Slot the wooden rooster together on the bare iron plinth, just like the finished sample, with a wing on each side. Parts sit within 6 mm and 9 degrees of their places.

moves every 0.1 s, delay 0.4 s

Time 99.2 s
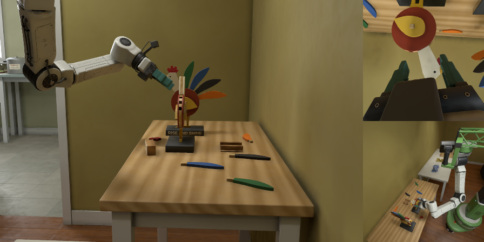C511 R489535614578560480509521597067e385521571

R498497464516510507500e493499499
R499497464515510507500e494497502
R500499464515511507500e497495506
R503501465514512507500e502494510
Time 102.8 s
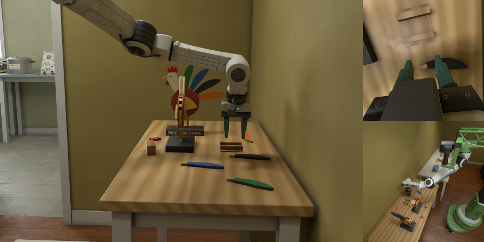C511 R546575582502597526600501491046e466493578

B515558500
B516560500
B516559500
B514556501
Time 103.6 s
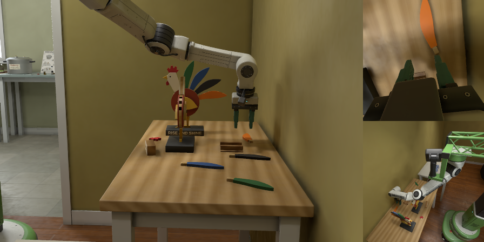C511 R560575628502597526600501491046e481493624

B503512500
hold
hold
hold
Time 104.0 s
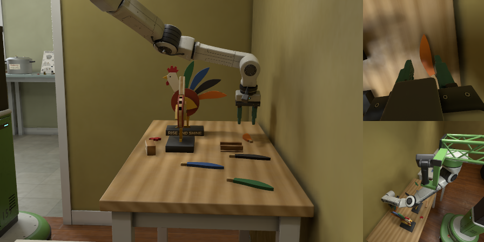C511 R565575644502597526600501491046e486493640

hold
R500513502
R501526504500501500500
R501528502
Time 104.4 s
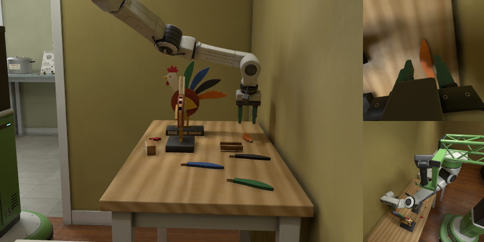C511 R565575645502597526600501491046e486493640

R500522501
R500517500500500499500
R500513500
R500509500
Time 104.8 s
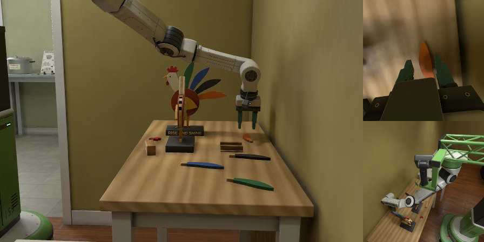C511 R566583646502597526600501490046e488495636

R500505500
R500502500
hold
R500500500
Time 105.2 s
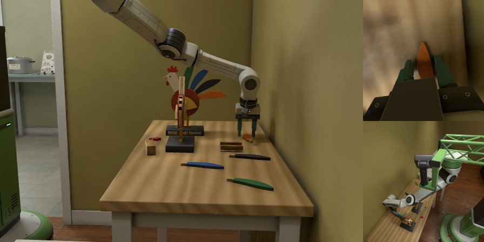C511 R566589646502597526600500490046e489497633

hold
R500500500500500500460
R500500500500500500460
R500500500500500500460
R500500500500500500460
R499500500500500500466
hold
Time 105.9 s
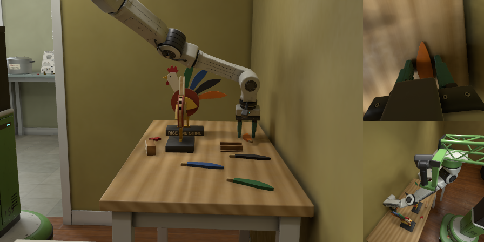C511 R566590646503597525600500490044e489497632

hold
R500494500
R500486500
R500472500
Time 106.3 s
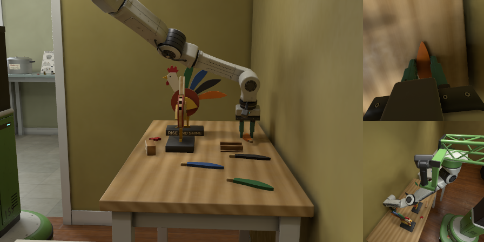C511 R566590646503597525600500490030e489497632

R500460500e492487522
R500454500e494483522
R500453500e495483519
R500453500e496483517
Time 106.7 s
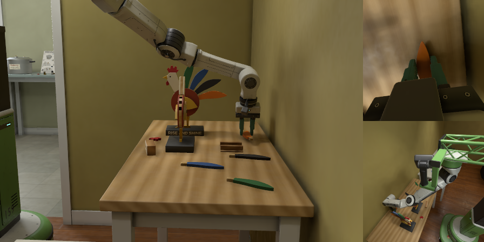C511 R566584646503597526600500490030e487496636

R500453500
R500454501
R500454500
R500454500e501479511
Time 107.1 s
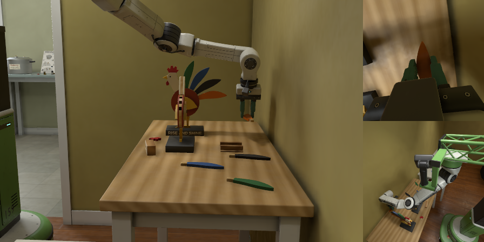C511 R566564645503597525600500490030e484489645

R500453500e503477510
R500453500e503478509
R500454500e503478508
R500454500
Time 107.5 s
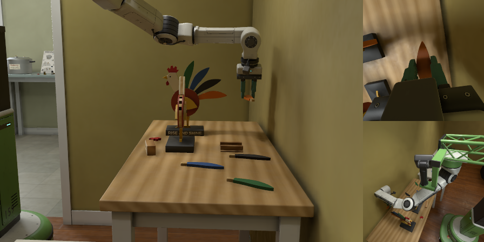C511 R566544646503597525600500490030e484481650

R500454500
R500454500
R500455501e505473504
R500463500e504472504
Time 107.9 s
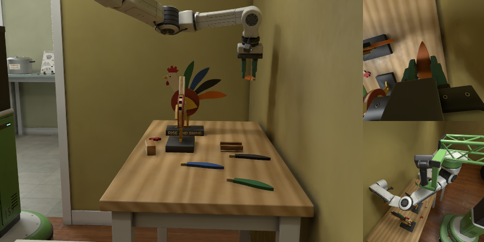C511 R566524646503597526600500490030e485472654

R500473500e503475503
R500486500
hold
hold
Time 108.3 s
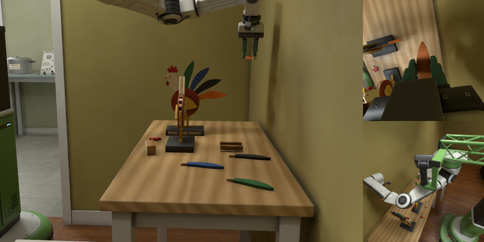C511 R566506646503597526600500490030e486461656

hold
hold
B496496500
B488489500
B479481500
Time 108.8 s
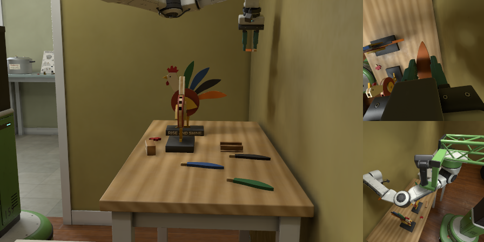C511 R566502646502597525600500490030e486457656

B472475500
B467470500
B464466499
B461464499
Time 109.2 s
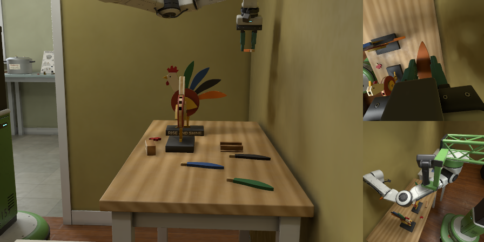C511 R561503641502597525600500490030e481457652

B461464500
B463465500
B466469500
B471474499
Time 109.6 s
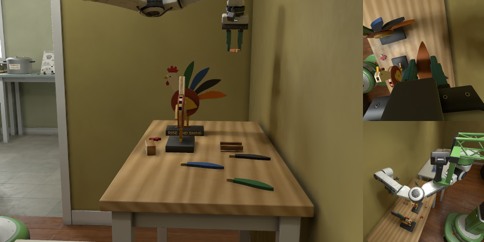C511 R544503627503597525599500490030e464457638

B478480499
B486487500
hold
hold
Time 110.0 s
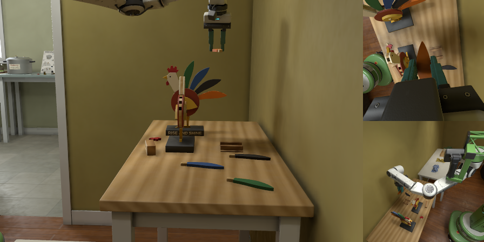C511 R528502614503597526599500490030e449458625

hold
hold
hold
hold
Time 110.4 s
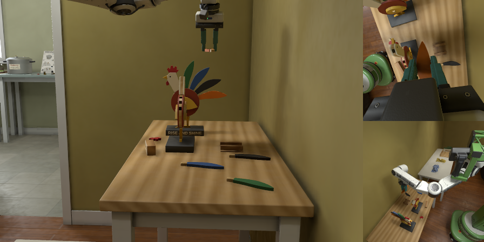C511 R524503611503597525599500490030e445457622

hold
R500503500e500504500
R500509500e500510500
R500516500e500517500
R500522500e500521500
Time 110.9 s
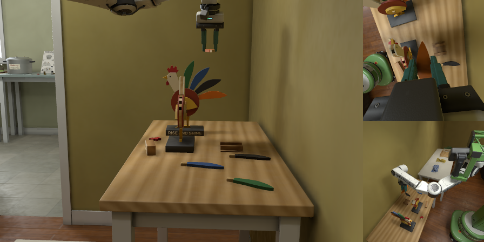C511 R524502611503597525599500490030e445457622

R499527500e499525500
R499524500e499523500
R500519500e500519500
R500517499e500518500
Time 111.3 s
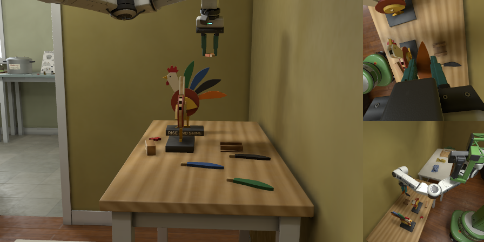C511 R525509611503597525599500490030e445464622

R500518499e500518500
R500519500e500519500
R500519500e500520500
R499519500e500520500
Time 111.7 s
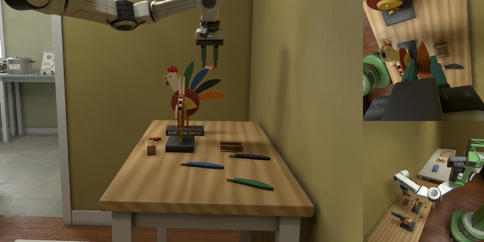C511 R524519611503597525599500490030e445473622

R499518500e500519500
R500517500e500518500
R500517500e500518500
R500517500e500517500
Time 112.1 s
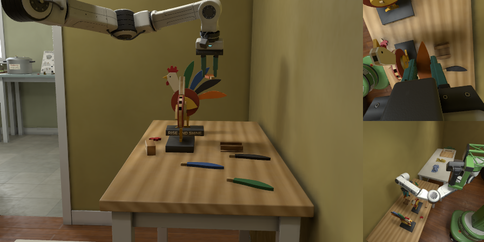C511 R524527611503597525599500490030e445482622

R500515500e500516500
R500510500e501513500
hold
hold
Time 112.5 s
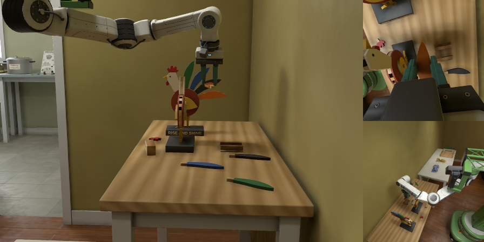C511 R524535611503597525599500490030e445489622

hold
hold
hold
R498494499500504499500
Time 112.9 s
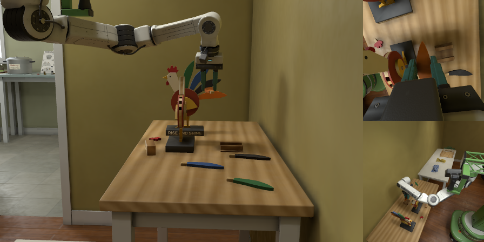C511 R524537611503597526599500490030e445492622

R497487498499509498500
R496482498499514497500
R496481497499517496500
R496480497499518496500
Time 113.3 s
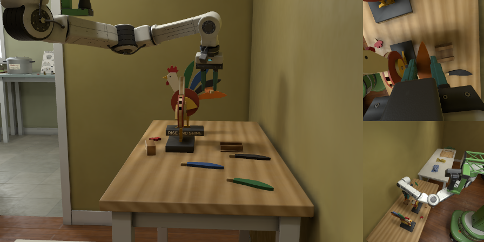C511 R524537611504597525599500488030e444492622

R496479497499518495500e486501510
R496480498500518495500e488504508
R496480498501518495500e486503509
R496480497502518495500
